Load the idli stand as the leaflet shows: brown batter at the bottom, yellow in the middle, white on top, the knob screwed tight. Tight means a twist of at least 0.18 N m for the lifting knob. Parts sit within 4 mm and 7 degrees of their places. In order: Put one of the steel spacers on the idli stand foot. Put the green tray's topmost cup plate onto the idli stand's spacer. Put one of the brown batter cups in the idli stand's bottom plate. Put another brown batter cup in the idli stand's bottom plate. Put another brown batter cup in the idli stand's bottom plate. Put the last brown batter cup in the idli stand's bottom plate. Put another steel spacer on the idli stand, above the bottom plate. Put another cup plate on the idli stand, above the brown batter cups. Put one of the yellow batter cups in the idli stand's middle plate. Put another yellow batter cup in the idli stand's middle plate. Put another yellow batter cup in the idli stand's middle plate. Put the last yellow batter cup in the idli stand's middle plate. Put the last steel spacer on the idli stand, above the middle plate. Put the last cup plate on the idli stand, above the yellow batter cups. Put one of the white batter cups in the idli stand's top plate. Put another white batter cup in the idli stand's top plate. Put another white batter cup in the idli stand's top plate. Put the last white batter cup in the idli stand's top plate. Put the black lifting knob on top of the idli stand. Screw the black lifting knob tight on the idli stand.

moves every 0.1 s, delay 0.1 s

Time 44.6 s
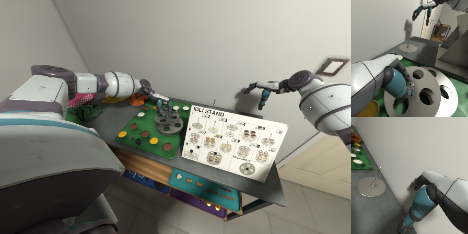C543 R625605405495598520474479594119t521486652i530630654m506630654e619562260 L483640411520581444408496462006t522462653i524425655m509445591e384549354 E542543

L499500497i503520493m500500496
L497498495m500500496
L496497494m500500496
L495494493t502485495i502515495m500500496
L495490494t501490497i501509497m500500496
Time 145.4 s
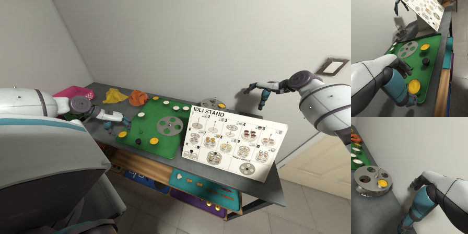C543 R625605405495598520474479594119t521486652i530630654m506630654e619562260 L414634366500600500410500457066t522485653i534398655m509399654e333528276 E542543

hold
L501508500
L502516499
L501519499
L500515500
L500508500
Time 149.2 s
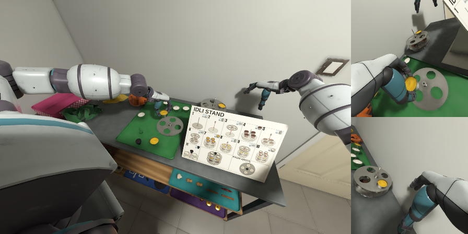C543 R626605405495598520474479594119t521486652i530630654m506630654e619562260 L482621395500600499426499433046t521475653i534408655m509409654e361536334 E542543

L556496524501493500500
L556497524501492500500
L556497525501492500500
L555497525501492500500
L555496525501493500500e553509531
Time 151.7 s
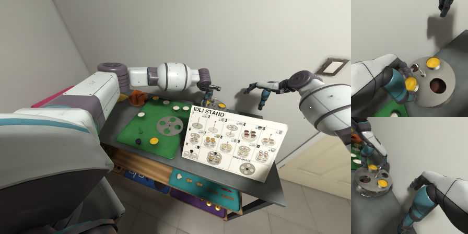C543 R625605405495598520474479594119t521486652i530630654m506630654e619562260 L556625427500600500451500413046t521475653i534408655m509409654e432552373 E542543

hold
hold
L500500499
hold
hold
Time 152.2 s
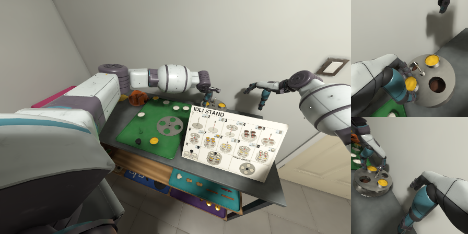C543 R625605405495598520474479594119t521486652i530630654m506630654e619562260 L556627427500600500451500413046t521475653i534408655m509409654e433553373 E542543

hold
Lt501487498i499507499m500505499
L500499500t500496500i500502500m500502500
L500498500t500501500i500499500m500499500
hold
L500498500i500499500
L499496501t500501500i500499500m500499500
L493486503500501500500t500503500i500497500m500497500e492491500
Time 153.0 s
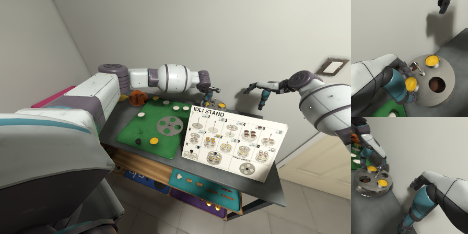C543 R625605405495598520474479594119t521486652i530630654m506630654e619562260 L556627426500600500451500413049t521477653i534406655m509407654e433553373 E542543

L484477506500503500500t500507500i500493500m500493500e484485499
L469480512500506500500t500508500i500493500m500492500
L456492516500509500500i500496500
L447503520499510500500
L446505521499512499500t500501500
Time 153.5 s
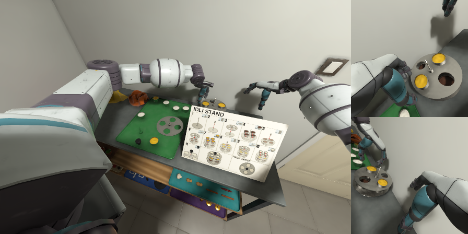C543 R625605405494598520474479594119t521486652i530630654m506630654e619562260 L546620431499600501444500417065t521485653i534399655m509399654e422549372 E542543

L447506522499513499500e461494487
L447506521500513500500
L447505520500514500500
L447506520500514500500
L447506521500515499500
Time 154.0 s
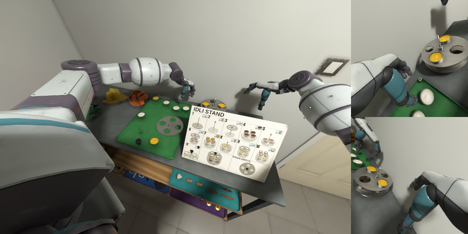C543 R625605405495598520474479594119t521486652i530630654m506630654e619562260 L519623441499600500427500431066t521486653i534399655m509399654e403547365 E542543

L447506521500515500500
L446506521500515500500
L447506521499514500500e488500493
L448506521499514500500e492500495
L448506521500514500500
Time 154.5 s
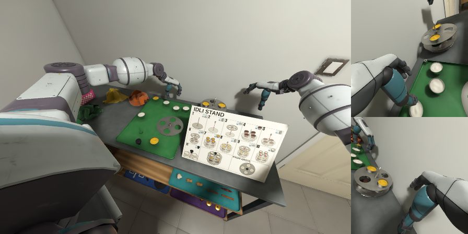C543 R626605405495598520474479594119t521486652i530630654m506630654e619562260 L493626451500600500412500452066t521486653i534399655m509399654e393548360 E542543

L447507520500514501500
L448506520500513501500
L452506519500511500500
L456507517500510500500
L463509515500508501500
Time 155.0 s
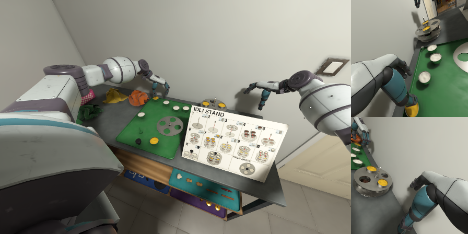C543 R625605405495598520474479594119t521486652i530630654m506630654e619562260 L467628461501600500404501473066t521486653i534399655m509399654e393550360 E542543

L471511511500506501500e512505506
L482513507
L491513504500501501500
L498509501
hold
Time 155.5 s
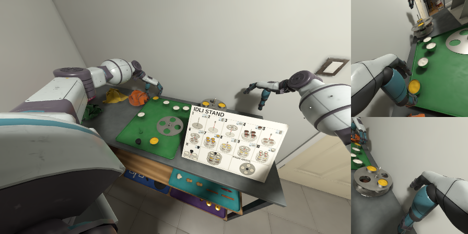C543 R625605405495598520474479594119t521486652i530630654m506630654e619562260 L454634466501600500402501482066t521486653i534399655m509399654e398553362 E542543

L499501500
hold
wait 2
L502508501
L504515501
L504518500
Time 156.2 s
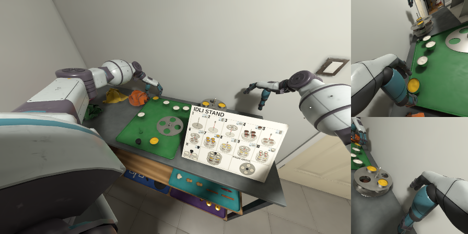C543 R625605405495598520474479594119t521486652i530630654m506630654e619562260 L454635467500600500402500482066t521486653i534399655m509399654e399554362 E542543

L502514500
L501508500
hold
hold
hold
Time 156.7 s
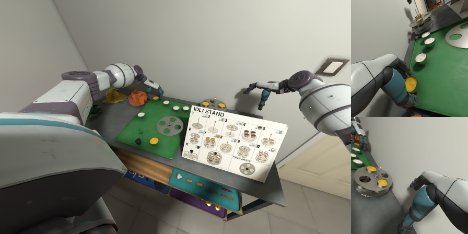C543 R625605405495598520474479594119t521486652i530630654m506630654e619562260 L455641467500600500402500482066t521486653i534399655m509399654e401557362 E542543

hold
Lt500498500i500502500m500502500
Lt500494500i500505500m500505500
Lt500491500i500508500m500508500
Lt500489500i500510500m500510500
Lt500496500i500506500m500505500
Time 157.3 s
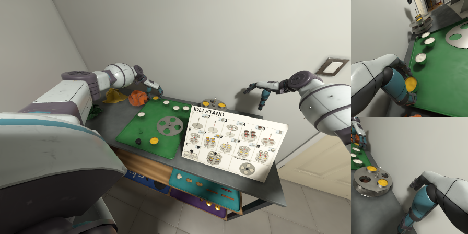C543 R625605405495598520474479594119t521486652i530630654m506630654e619562260 L455641467500600500402500482057t521481653i534404655m509403654e401557362 E542543

Lt500502500i500502500m500505500
Lt501496499i499504499m500502499
Lt501487498i499507499m500504499
L500499500t502481497i499509498m500506498
L502490499
L507481498t501482497i499511498m499508498
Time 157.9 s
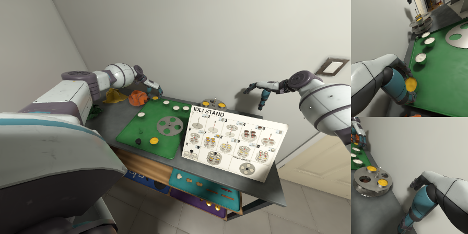C543 R625605405495598520474479594119t521486652i530630654m506630654e619562260 L455641467500600500402500482047t521476653i534409655m509409654e401557362 E542543

L519476496
L532479492500501500500
L545482490500502500500t502482497e505491504
L552486488500502500500e508493505
L558488488500502500500e513495507
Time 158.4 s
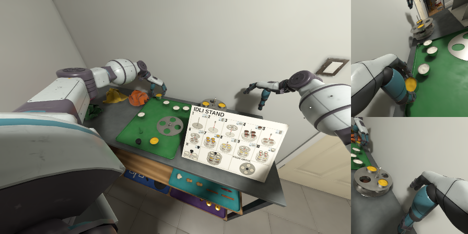C543 R625605405495598520474479594119t521486652i530630654m506630654e619562260 L466632464500600500401500483046t521476653i534410655m508410654e400553363 E542543

L558490486499503500500e517499508
L559489486500503499500e519499509
L558487487500503499500e520498508
L558488486500503499500
L558489486500503500500
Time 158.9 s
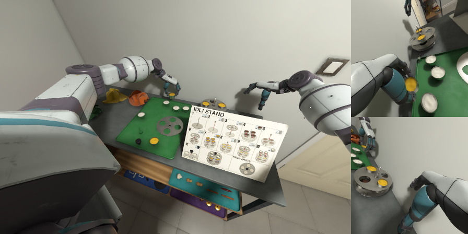C543 R625605405495598520474479594119t521486652i530630654m506630654e619562260 L492627458500600500401500487046t521476653i534410655m508410654e408551366 E542543

L559489486500503500500
L559488487500503500500e531497510
L558489486500503500500e532496509
L558488487500503500500e534497508
L558488486500503499500e536498508
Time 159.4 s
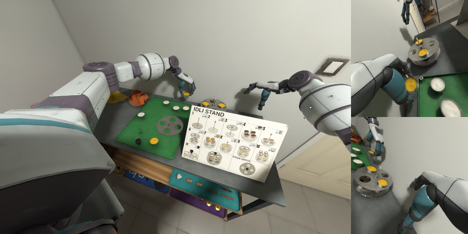C543 R625605405495598520474479594119t521486652i530630654m506630654e619562260 L524621450499600500400499492046t521476653i534410655m508410654e422550371 E542543

L558489487
L558489487501502500500
L558488487501503500500
L556489487e541496503
L552492487500502500500e540495502
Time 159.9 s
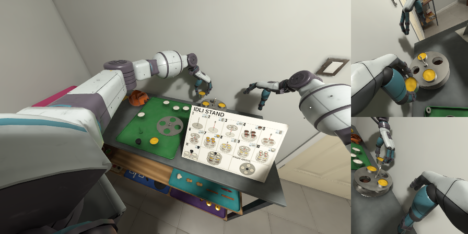C543 R625605405495598520474479594119t521486652i530630654m506630654e619562260 L553615444500600500400500497046t521476653i534410655m508410654e442550374 E542543

L543500489e535499500
L533508492e529504499
L518515496e517507499
L507516499
L501512500
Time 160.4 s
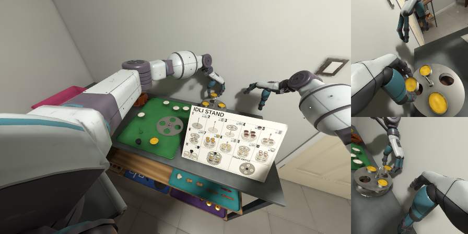C543 R625605405495598520474479594119t521486652i530630654m506630654e619562260 L573616439499600500400499499046t521476653i534410655m508410654e458550375 E542543

L500503501
hold
hold
hold
hold
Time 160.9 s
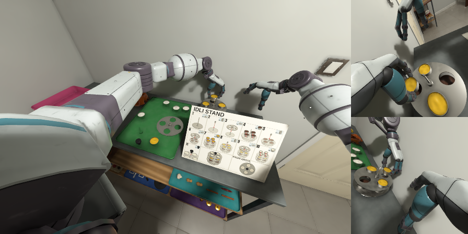C543 R625605405495598520474479594119t521486652i530630654m506630654e619562260 L573619439500600500400500499046t521476653i534410655m508410654e459552374 E542543

hold
hold
L499505499
L499511499
L499516499
L500515500
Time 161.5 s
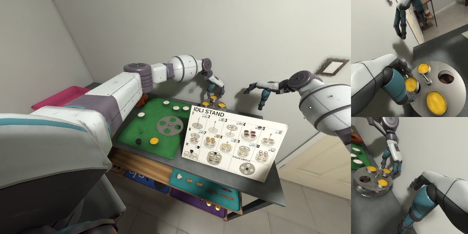C543 R625605405495598520474479594119t521486652i530630654m506630654e619562260 L573622439500600500400500499046t521476653i534410655m508410654e459553374 E542543

L500513501
L500512501499500500500
L500509501497500500500
L501505501496500501500
L501503501496500501500
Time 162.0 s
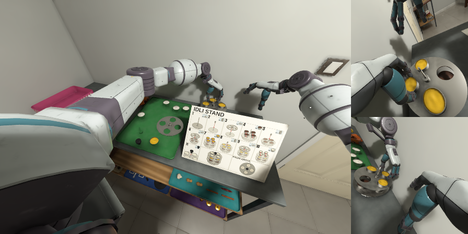C543 R625605405495598520474479594119t521486652i530630654m506630654e619562260 L573628439500600497400500499046t521476653i534410655m508410654e461557373 E542543

L501503501496500501500
hold
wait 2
Lt502486498i499508499m501505499
Lt501495500i500503500m500502500
Lt500501500i500499500m500499500
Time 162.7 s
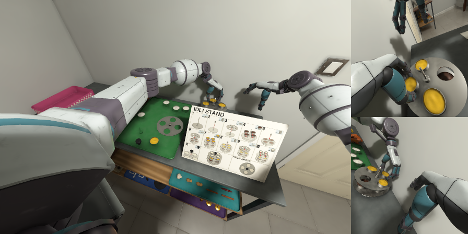C543 R625605405495598520474479594119t521486652i530630654m506630654e619562260 L573628439499600493400499499046t521477653i534410655m509410654e465557373 E542543

hold
Li500499500m500499500
Lt500501500i500499500m500499500
Lt500503500i500497500m500497500
Lt500507500i500492500m500492500
Lt501509500i499488500m500491500
